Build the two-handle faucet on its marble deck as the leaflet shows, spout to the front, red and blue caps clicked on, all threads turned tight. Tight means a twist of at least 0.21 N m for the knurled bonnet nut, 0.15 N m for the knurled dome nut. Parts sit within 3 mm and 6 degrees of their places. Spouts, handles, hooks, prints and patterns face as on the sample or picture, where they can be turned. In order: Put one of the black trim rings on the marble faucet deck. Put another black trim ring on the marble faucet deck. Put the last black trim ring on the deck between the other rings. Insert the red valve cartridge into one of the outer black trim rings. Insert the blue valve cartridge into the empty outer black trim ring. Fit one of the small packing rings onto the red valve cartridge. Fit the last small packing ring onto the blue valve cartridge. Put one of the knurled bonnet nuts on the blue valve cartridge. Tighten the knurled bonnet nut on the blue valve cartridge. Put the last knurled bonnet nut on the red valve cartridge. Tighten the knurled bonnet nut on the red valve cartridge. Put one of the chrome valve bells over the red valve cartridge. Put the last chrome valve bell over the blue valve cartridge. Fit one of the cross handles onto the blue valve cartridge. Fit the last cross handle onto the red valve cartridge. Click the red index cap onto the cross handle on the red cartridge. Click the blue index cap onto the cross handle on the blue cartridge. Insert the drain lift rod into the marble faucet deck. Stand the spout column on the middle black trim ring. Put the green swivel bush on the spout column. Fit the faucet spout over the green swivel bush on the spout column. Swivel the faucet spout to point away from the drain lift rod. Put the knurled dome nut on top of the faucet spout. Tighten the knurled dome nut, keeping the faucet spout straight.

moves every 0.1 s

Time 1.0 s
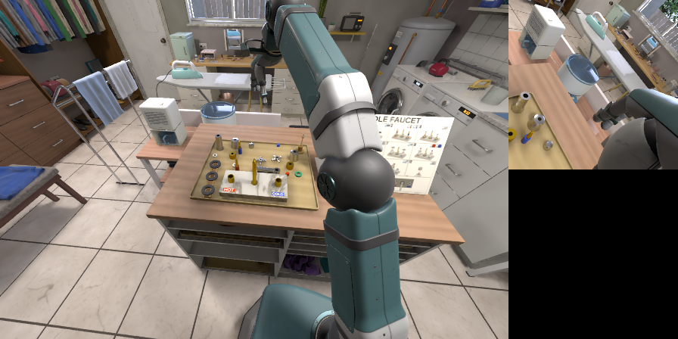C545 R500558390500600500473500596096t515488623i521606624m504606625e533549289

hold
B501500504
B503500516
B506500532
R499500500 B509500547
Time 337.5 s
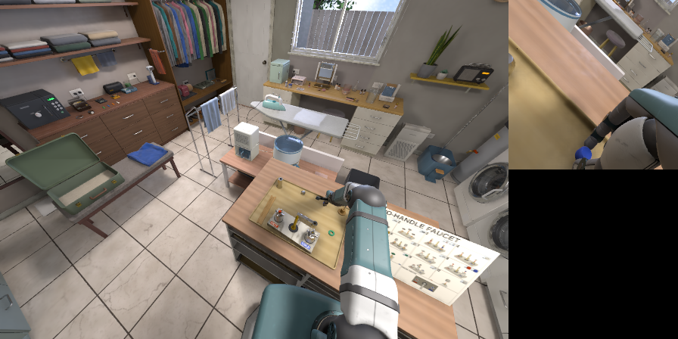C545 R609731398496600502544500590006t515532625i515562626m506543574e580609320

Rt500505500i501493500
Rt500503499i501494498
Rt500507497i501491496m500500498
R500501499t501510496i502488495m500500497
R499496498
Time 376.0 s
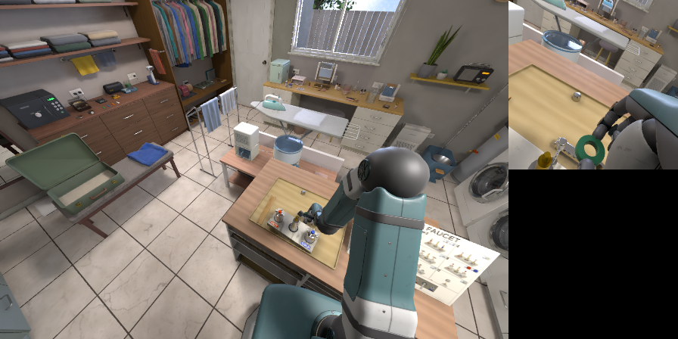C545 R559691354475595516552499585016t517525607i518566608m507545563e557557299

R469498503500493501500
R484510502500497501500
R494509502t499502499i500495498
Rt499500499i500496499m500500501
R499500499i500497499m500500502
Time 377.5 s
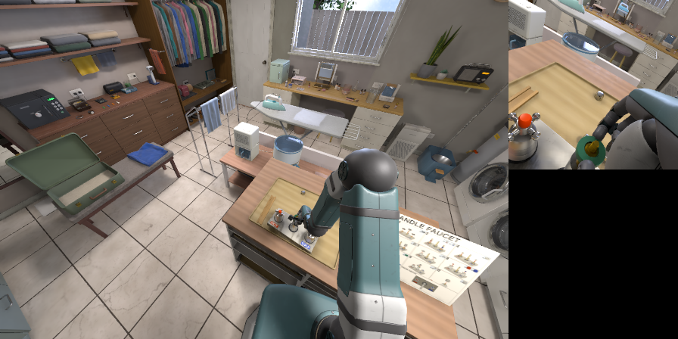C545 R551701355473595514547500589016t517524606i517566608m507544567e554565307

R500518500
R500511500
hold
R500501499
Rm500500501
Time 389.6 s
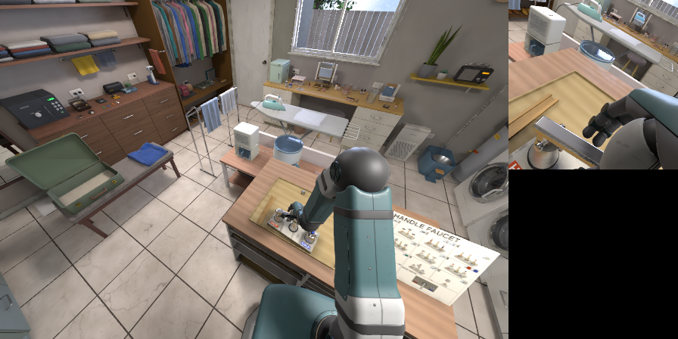C545 R541697357474596511535499594046t515517625i524577626m506578625e548562305

R494500495500491494500
R495500493500491493500t500498500
R496500492500490493500
R496500492500490493500
R496500491500491493500
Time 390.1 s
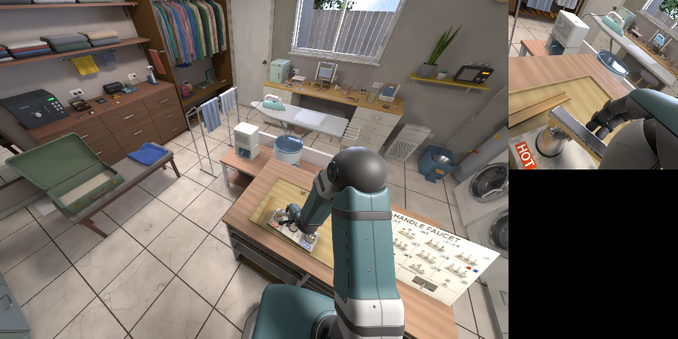C545 R539698353486599507517496598060t515509624i524584625m506584625e546561304

R496500491500491494500
R497500491500491494500
R498501490499491493500
R499500490499491493500
R499500490500491493500
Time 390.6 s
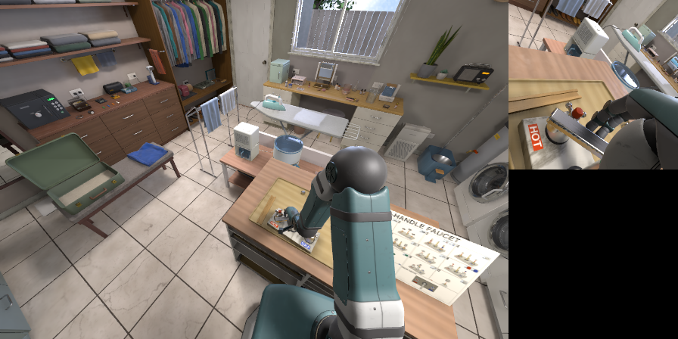C545 R538698348497600505499495600060t515509624i524584625m506584625e545560303

R500500490500492494500
R501500490500492494500
R501499490500491493500
R502499490500492493500
R503500490500492494500
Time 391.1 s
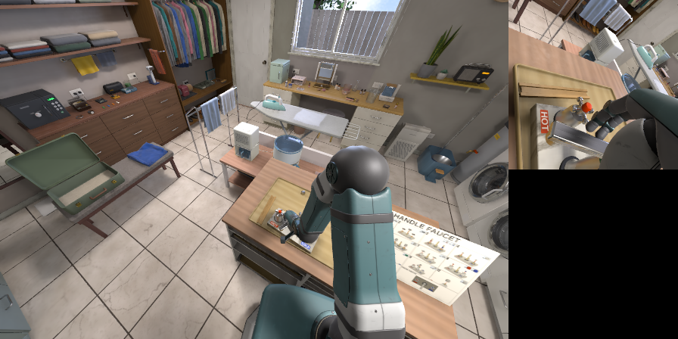C545 R539698343509599506482496598060t515509624i524584625m506585625e544558302

R504500490500492493500
R504500491500492493500
R505500491500493494500
R505500493500495495500
R504499496500496496500
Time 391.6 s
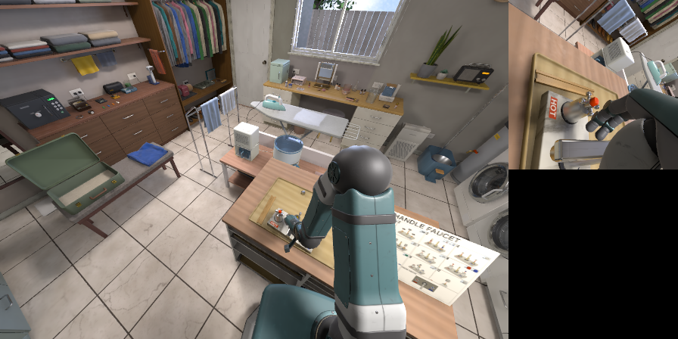C545 R542698338520598508469498595060t515509624i524584625m506585625e545558301

R503499497500497497500
R502500497500498498500
R502500497500498498500
R501500498500498498500
hold
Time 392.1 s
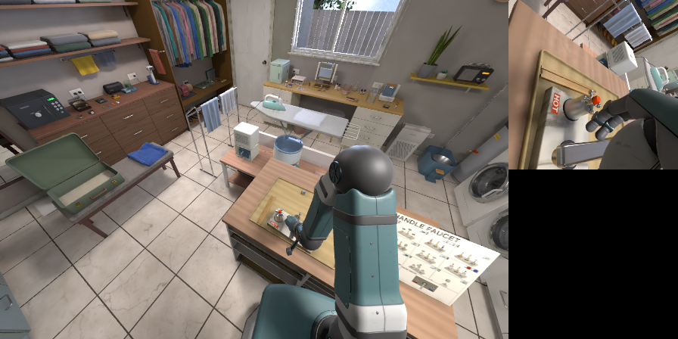C545 R543697337524597509464500593060t515509624i524584625m506585625e545558301

hold
hold
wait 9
R501493502t500508500i500493500m500493500
R502484506t500512500i500488500m500488500
R504474513500501500500t500503500i500496500m500495500
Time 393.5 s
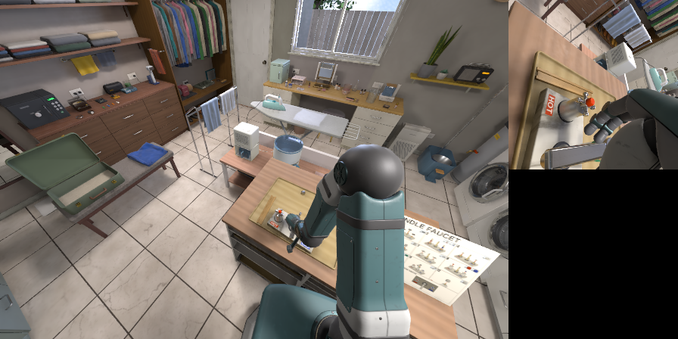C545 R544693338524597509464500593044t515517625i524576626m506577625e545555298

R507469521500502500500t501507499i499497499m500497499
R513479532500504500500t500503500i500497500m500496500
R519493543500506501500
R521505548500506501500t500502500i500499500m500499500
R521511547500506501500t501512498i499494499m500495499
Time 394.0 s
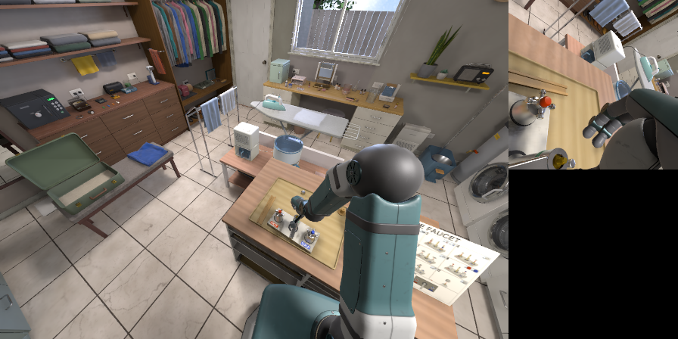C546 R552687359524597507473500596037t515521624i524573625m506573625e549552294

R521515545500505501500t500505499i500497499m500498499
R521517545500505500500t501511498i499494499m500494499
R521519545500504501500t499494501i500502501m500502501
R520520544501504501500
R519521543501504501500
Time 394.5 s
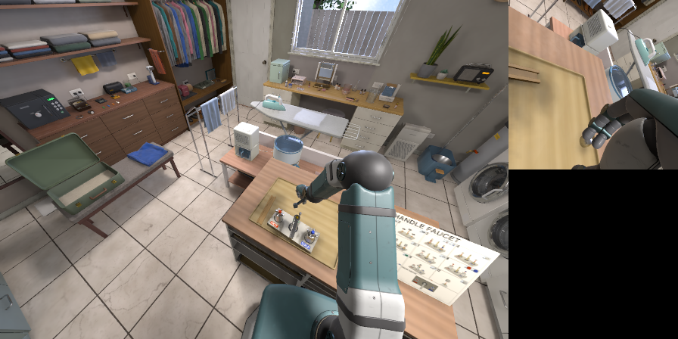C545 R563697384523597504482501598033t515523624i523571625m506572625e554567309

R519522543501503501500
R519524543501503500500
R519525542501503500500
R518526541501503501500
R517527541501503501500
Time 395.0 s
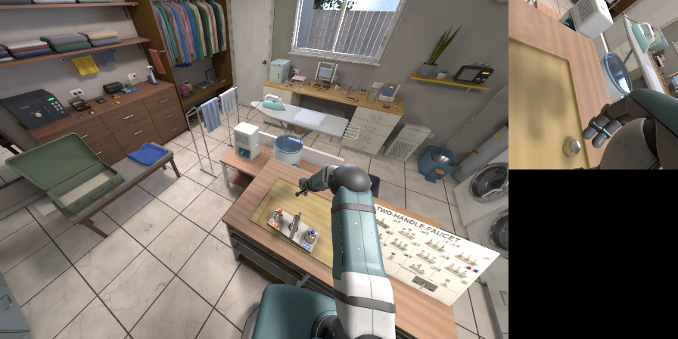C545 R573710407521598502488501599035t515522624i523572626m506572625e559588320

R516528538501502500500
R514528532501501500500
R509524520501501500500
R504519509
R500510503
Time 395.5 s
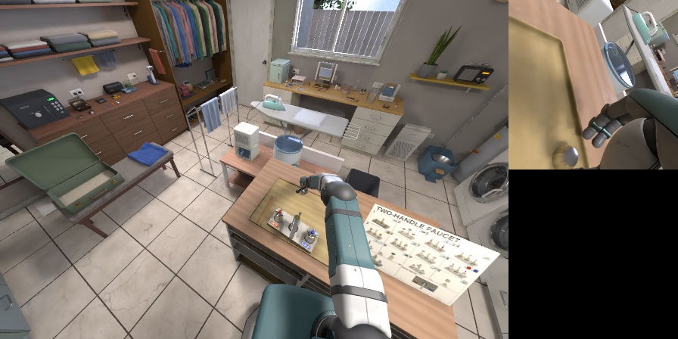C545 R578723419521598502490500600035t515522624i523572626m506572625e562611325

hold
hold
R500500499
R500502499
R500508499
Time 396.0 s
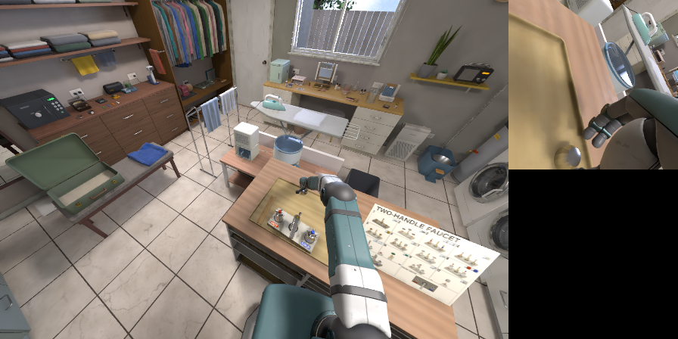C545 R578724419521598502490500600035t515522624i523572626m506572625e562612325

R500515499
R500517499
R500514500
R500508500
hold
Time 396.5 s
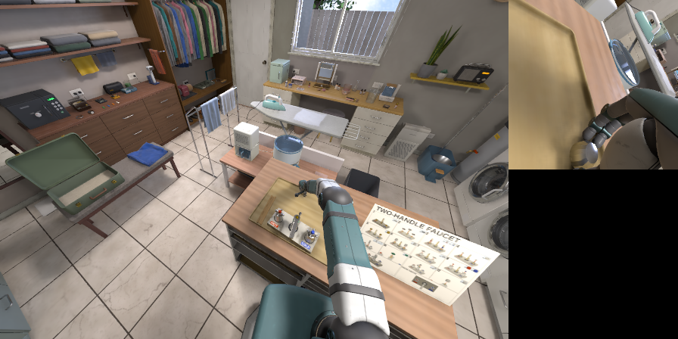C545 R578730419521598502490500600035t515522624i523571626m506572625e562618325

hold
Rt501506500i500495500m500495500
hold
Ri500494500m500495500
Rt500504500i500494500m500495500
Rt500504500i500494500m500495500
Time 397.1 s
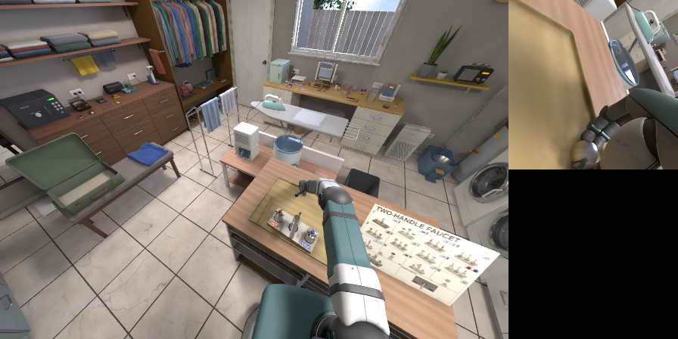C545 R578730419521598503490500600025t515527625i524567626m506566626e562618325

Rt500499500i500498499m500497500
Rt500505499i500496499m500498499
Rt501510497i500495498m500497498
Rt501515496i499493498m500495497
hold
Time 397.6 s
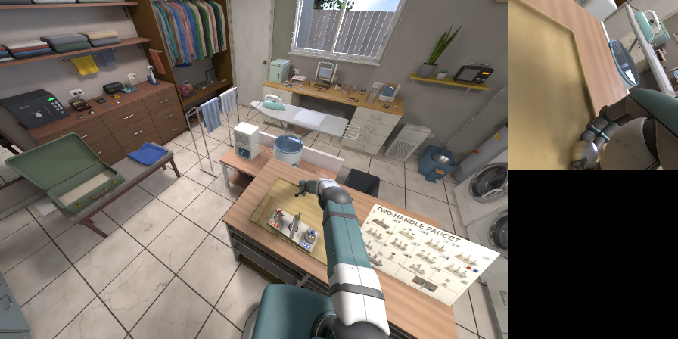C545 R578730418521598502490500600022t515528624i524565626m506565625e562618325

R500499500i499492498m500494498
R500494499
R499486497
R495474488
R490467477500499500500
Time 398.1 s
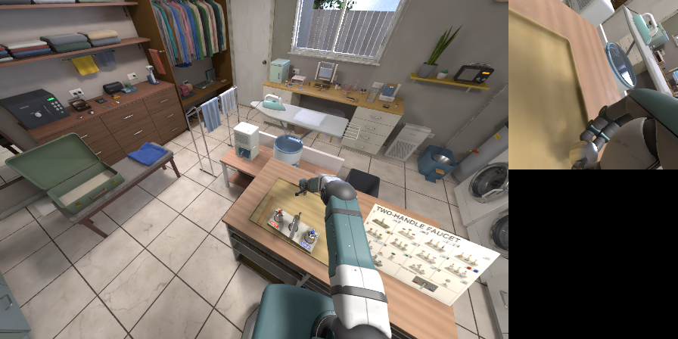C546 R576723414521598503490500599022t515528624i524565626m507565625e562610325

R486464469500498500500
R484465463499498500500
R483467459499498500500
R482469458499498500500
R481470457499498500500
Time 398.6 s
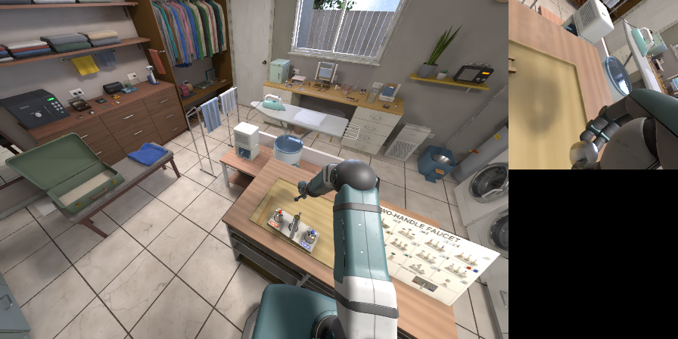C545 R567705394521598504486499599022t515528624i524565626m507565625e558581317

R481471456499498500500
R481473456499498500500
R480474455499497500500
R480475455499497500500
R480477455499497500500
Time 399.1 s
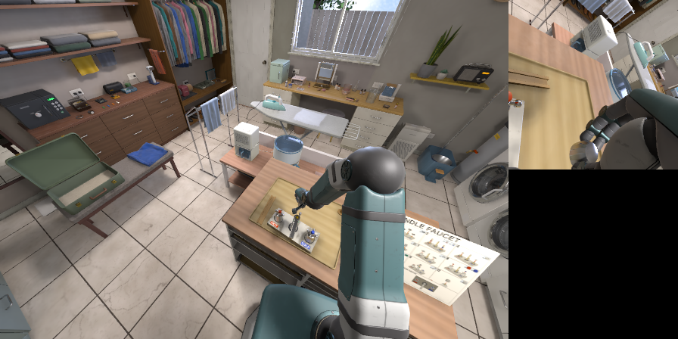C545 R557690369521598505480500598022t515528624i524565625m507565625e553560303

R480481455499496500500
R481485458500496500500
R487496471
R492506484499499500500
hold
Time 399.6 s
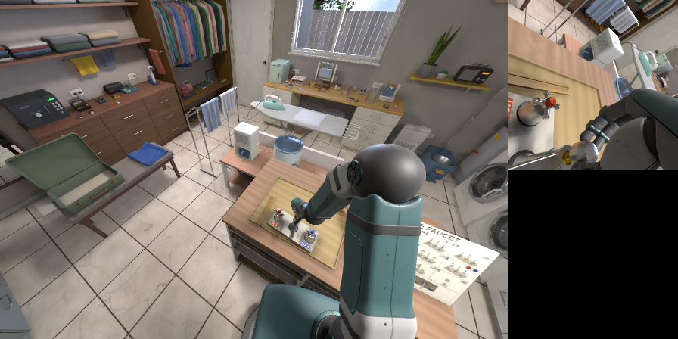C545 R550687353521598505476500597022t515528624i524565625m507564625e549552294

R499502499499500500500
Rt502513497
hold
R500500501
R501502503
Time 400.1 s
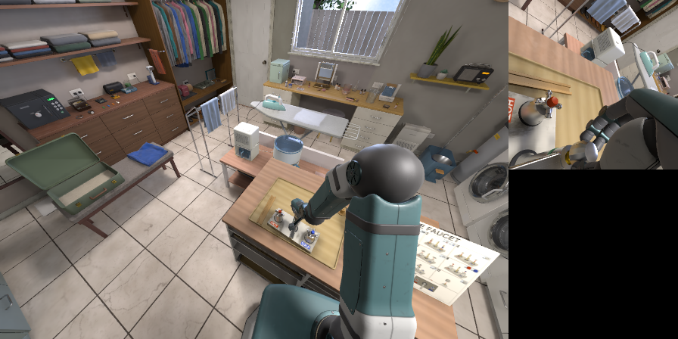C545 R550688353521598505476500597022t516528624i524565626m507564625e549552294

R503504503
R502505502
R501505501
R501504501
R501503501
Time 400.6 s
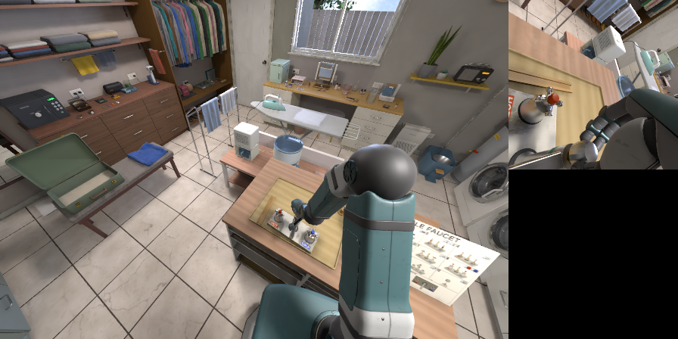C545 R551690354521598505476500597022t516528624i524565626m507564625e549554297

R501502501
hold
R500500500
hold
hold
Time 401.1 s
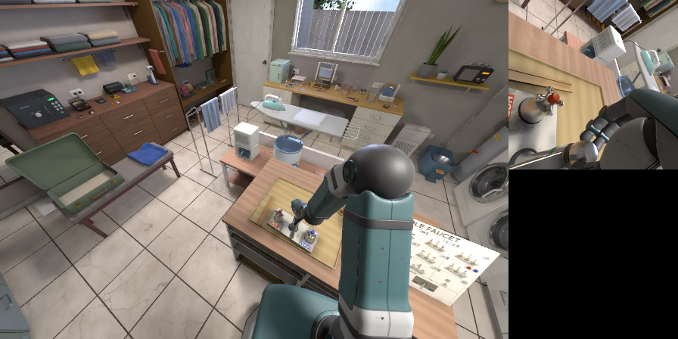C545 R551691354521598505476500597022t516528624i524565626m507564625e549555298

R500503500
R500505500
R500504500
hold
R500502500500501500500
hold
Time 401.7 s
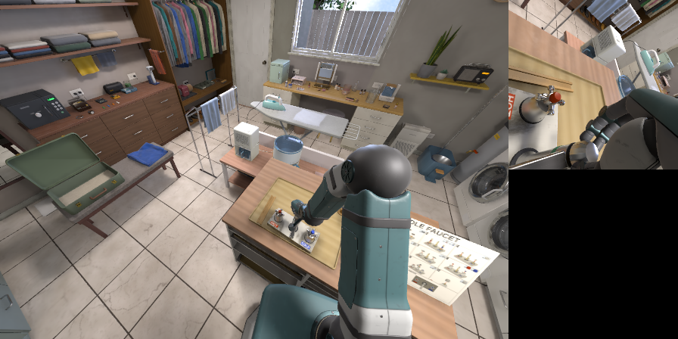C545 R551692355521598505476500597022t516528624i524565625m507564625e549555299

R500502500500500500500
Rt501510497i499494498m500497499
R500501500t500503500i500498500m500499500
Rt500499500i500501500m500501500
Rt500497500i500504500m500503500
R501501500500501501500t500496500i500505500m500505500
R501500500499505504500t500490500i500511500m500512500
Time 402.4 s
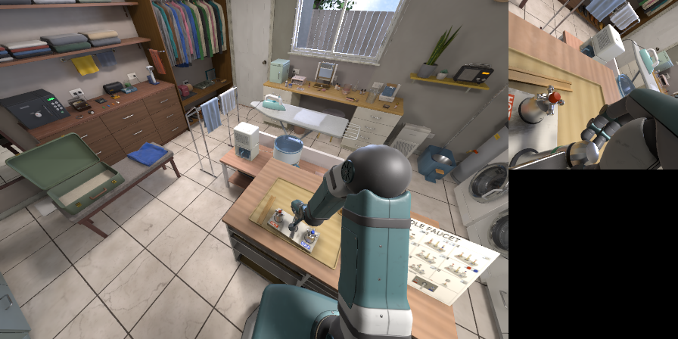C545 R551692354520598505478500598030t516524625i524569626m507568625e549555299

R503499501499510507500t500493500i500508500m500509500
R511499504499514508500
R518499507499515508500
R513500511499509505500
R502500513
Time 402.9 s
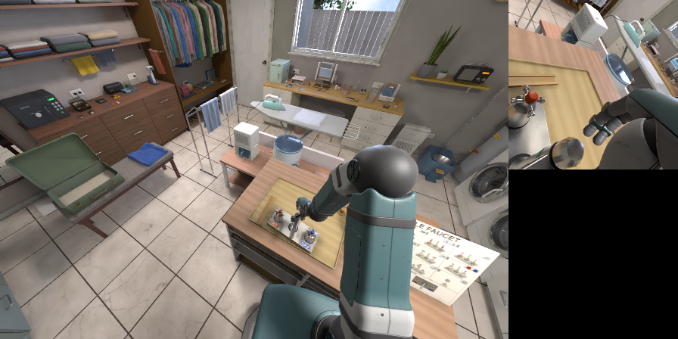C545 R555692358508600500498500600043t516518624i524576625m507576625e552556299

R491500503500498500500
R482500493500496500500
R478500497501494500500t502502500
R478500504501494500500
R487500499500497500500
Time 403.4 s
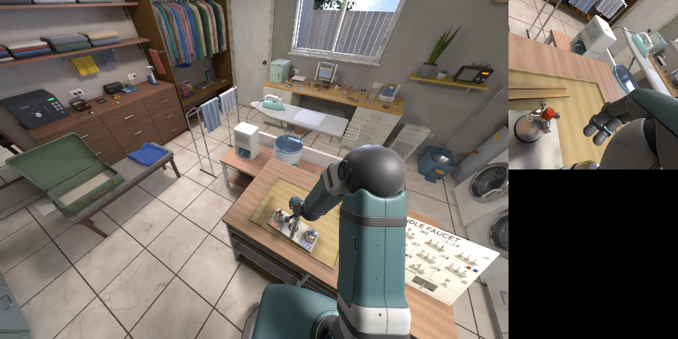C545 R546692358509600501490500600045t515516625i524576625m507576625e548556299

R500500490500500500500t501505500
R520500491500505500500t500502500
R533500500500508500500t500500499
R523500510t500499500
R506500513
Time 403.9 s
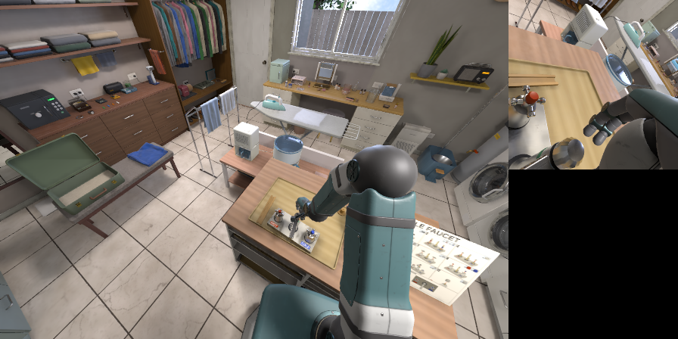C546 R555692358508600500498500600042t515518624i524576625m507576625e552556299

R491500503500498500500
R483500493500496500500
R478500497500495500500
R478500504500495500500
R487500499t503504500
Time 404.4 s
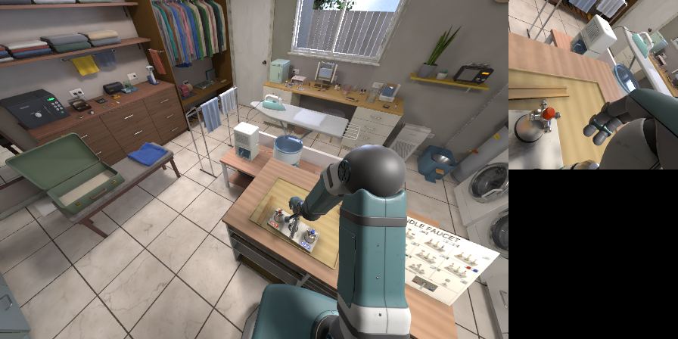C545 R546692358509600501490500600045t515516625i524576625m507576625e548556299

R500500490500500500500
R519500491500505500500t500502500
R532500501500508500500t499500500
R524500510500506500500
R507500513500501500500
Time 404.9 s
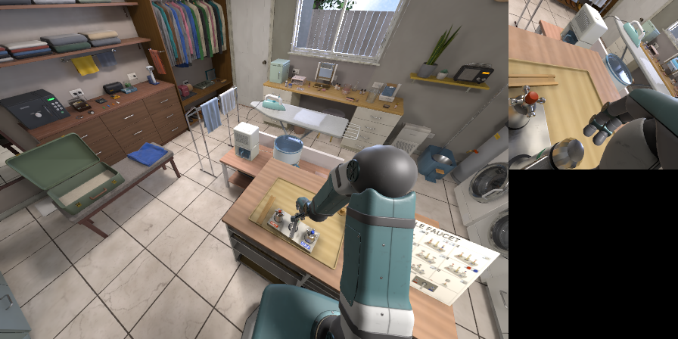C546 R555692358508600500498500600042t515519625i524576625m507576625e552556299

R491500503500498500500
R482500493500496500500
R478500497500494500500
R478500504500495500500t504502500
R487500499500497500500t504504499
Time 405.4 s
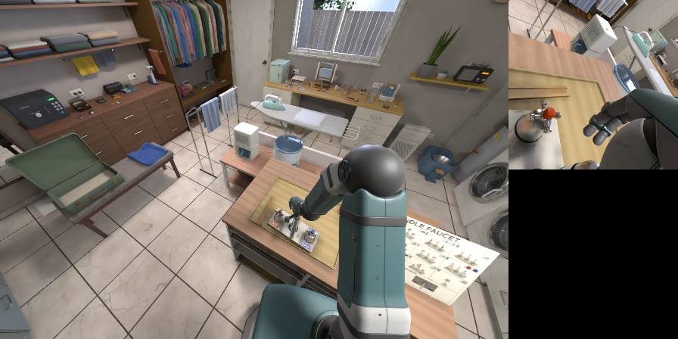C545 R546692358508600501490500600045t515516625i524576625m507576625e548556300

R500500490500500500500
R519500491500505500500
R532500501500508500500t499500500
R524500510500506500500
R507500513500501500500t499499501
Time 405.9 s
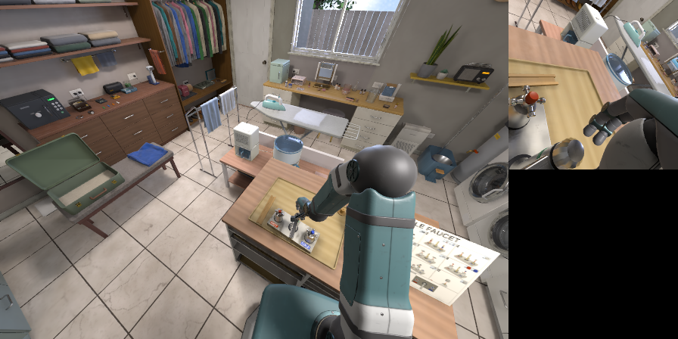C546 R555692358508600500498500600042t515519624i524576625m507576625e552556299

R491500503500498500500
R482500493500496500500
R478500497500494500500
R478500504500495500500t504503500
R487500499
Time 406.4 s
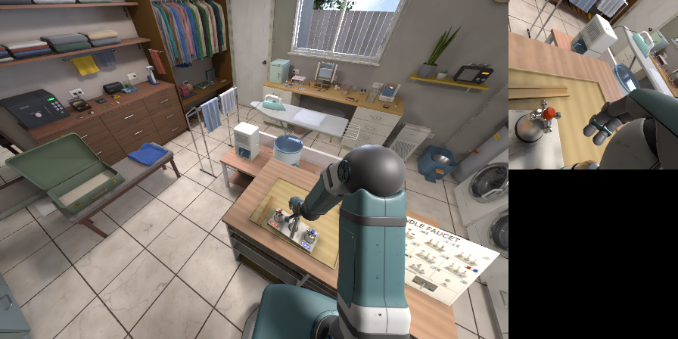C545 R546692358508600500490500600045t515516625i524576625m507576625e548556300

R501500490t502505499
R520500491501505500500t500502499
R532500500501508500500t499500500
R523500510500505500500
R506500513
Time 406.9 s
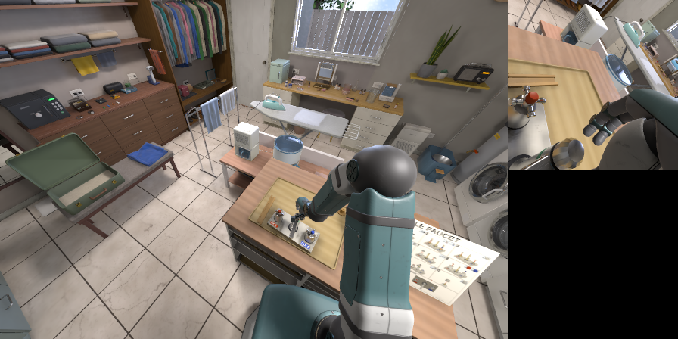C546 R555692358508600500498500600042t515518624i524576625m507576625e552556299

R491500503500498500500
R483500493500496500500
R478500497500495500500t503501500
R478500504500495500500t504502500
R487500499500497500500
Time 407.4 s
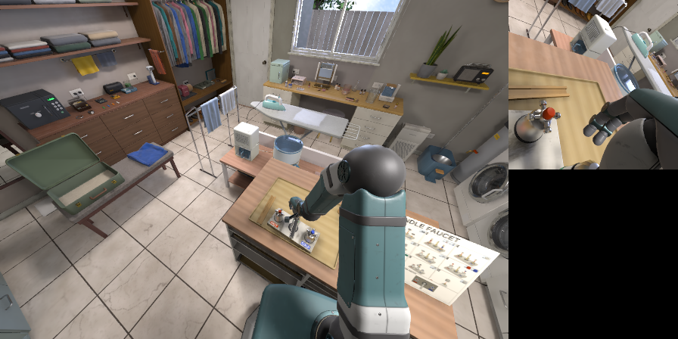C545 R546692358508600501490500600045t515516625i524576625m507576625e548556300

R500500490500500500500t502505499
R519500491500505500500t500502500
R532500501500508500500
R523501510t499499500
R507500513
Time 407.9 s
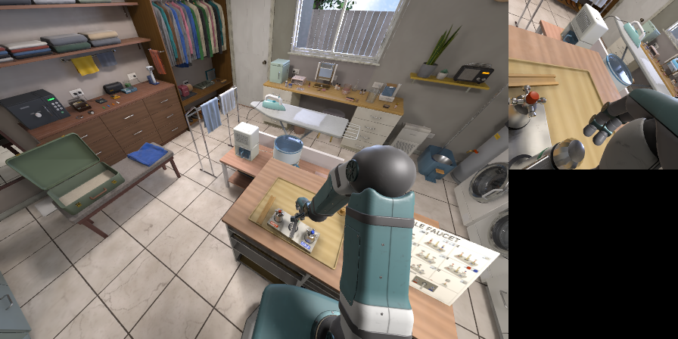C546 R555692358508600500498500600042t515518624i524576625m507576625e552556299

R492500503500498500500
R482499493500496500500
R478499497500495500500
R478500504500495500500t504503500
R487501499
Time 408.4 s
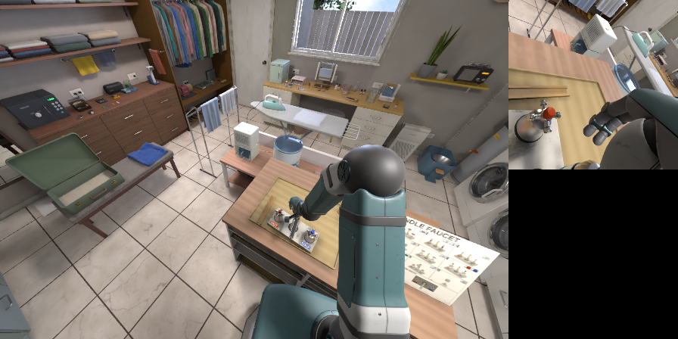C545 R546692358508600501490500600045t515516624i524576625m507576625e548556300

R500500490500500500500t502505500
R519500491500505500500t500502500
R532500501500508500500t499500500
R524500510
R507500513
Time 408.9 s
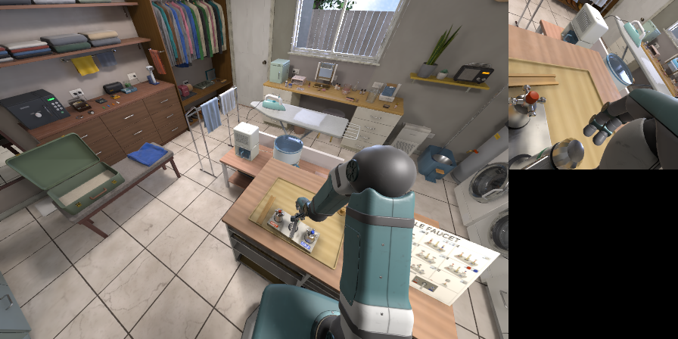C546 R555692358508600500498500600042t515519624i524576625m507576625e552556299

R492500502500498500500
R482500492501496500500
R477500497501494500500
R477500505500494500500t504502500
R487500499
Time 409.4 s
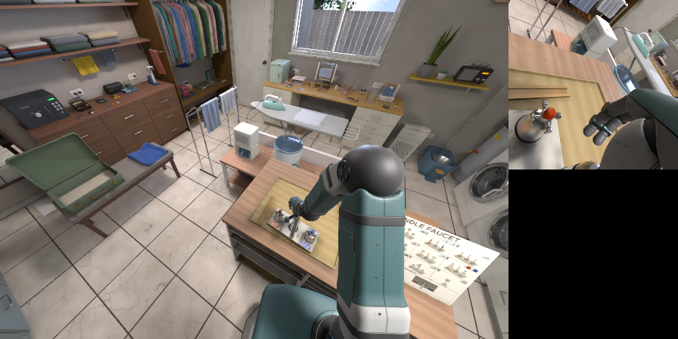C545 R546692358509600501490500599045t515516624i524576625m507576625e548557300

R499500489500500500500t502504500
R510499488500503500500
R515499494500504500500t499500500
R511500498500503500500
hold
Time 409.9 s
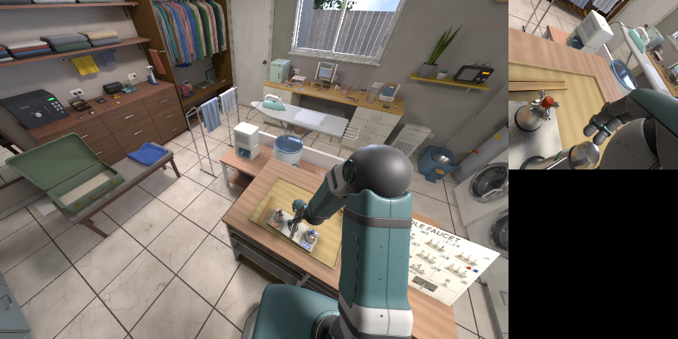C546 R550692354508600501494500600043t515518624i524576625m507576625e550556299

hold
hold
R511500503500503500500
R520501507500505500500
R514501511
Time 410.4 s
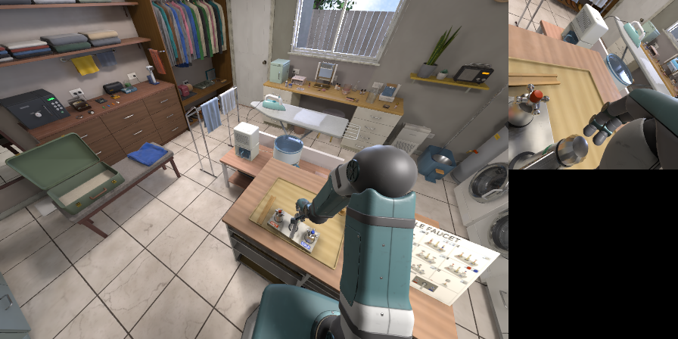C545 R555692356508600500498500600043t515518624i524576625m507576625e552556299

R502500513500500500500
R490500503500497500500
R482500493500496500500
R478499497500495500500t502500500
R478500504500495500500t503502500
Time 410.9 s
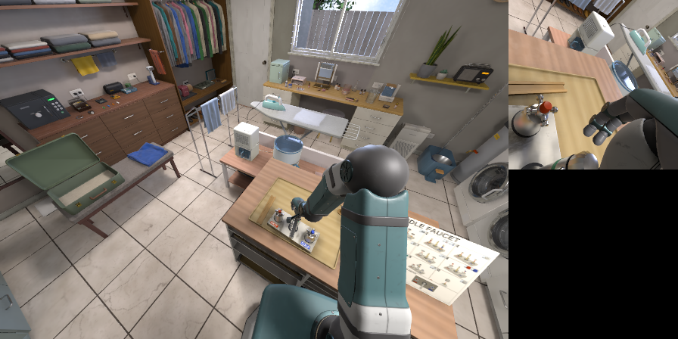C545 R548692358508600501492500600046t513515624i524576625m507576625e549556300

R487500499500497500500t504503500
R501500490500500500500t503504500
R520500491500505500500t501502500
R532500500500508500500t499500500
R523501510
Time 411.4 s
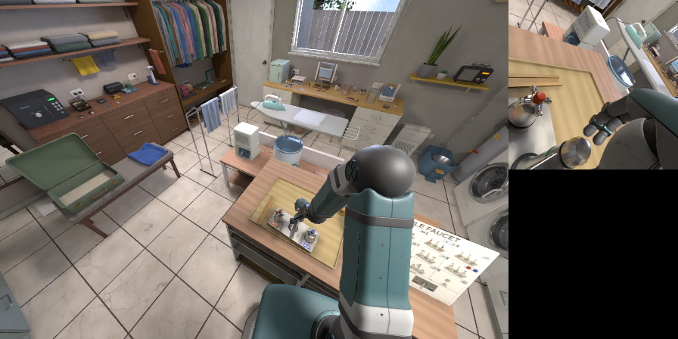C545 R554693356508600500498500600043t516518624i524576625m507576625e551556299

R506500513
R492500503500498500500
R483500493500496500500
R478499497500495500500t502501500
R478500504500495500500t503502500
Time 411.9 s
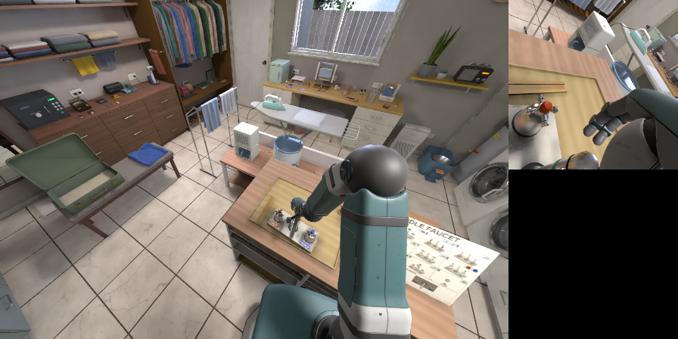C545 R548692358508600500492500600046t514515625i524576625m507576625e549556300

R487500499
R501500490500500500500t502504500
R520500491500505500500t500501500
R532500501500508500500
R523501510500506500500
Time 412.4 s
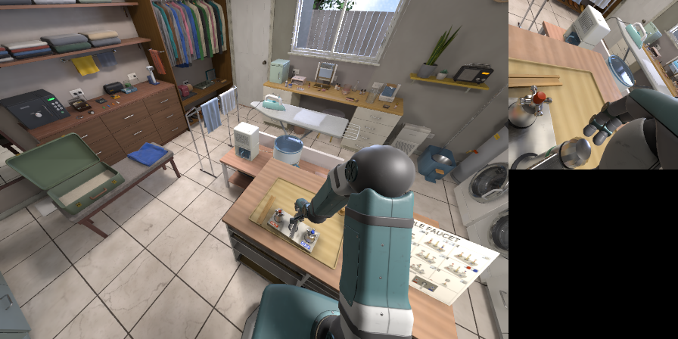C545 R554693357508600500498500600042t516518624i524576625m507576625e551556299

R507500513500501500500
R492500503500498500500
R482499493500496500500
R478499497500494500500
R478500504500495500500
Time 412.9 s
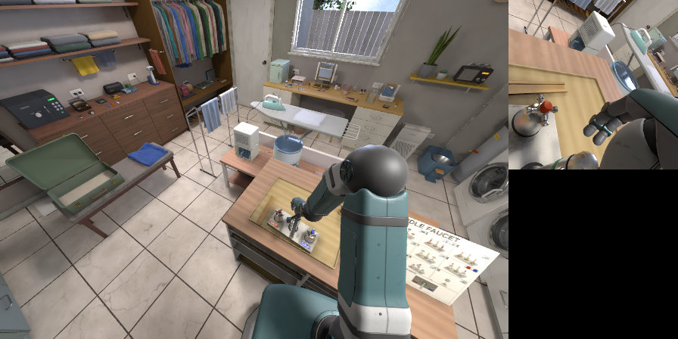C545 R548692358509600500491500600046t514515625i524576625m507576625e549557300

R487501499500497500500t503503500
R500500490500500500500t502504500
R520500491500505500500t501502500
R533500500501508500500t499500500
R523500510500506500500t499500500
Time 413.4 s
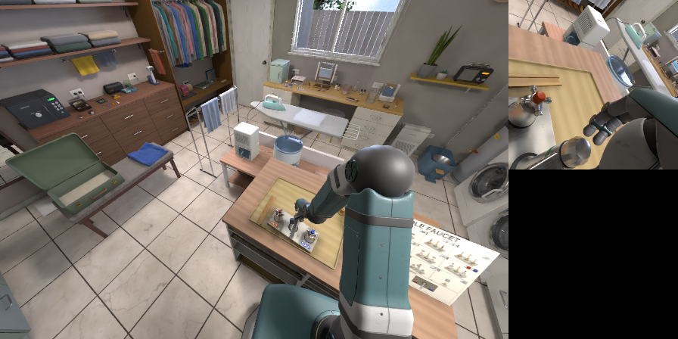C545 R555693357508600500498500600042t516518625i524576625m507576625e551556300

R506500513500501500500
R491500503500498500500
R483500493500496500500
R478500497500495500500
R478500504500494500500t503501500
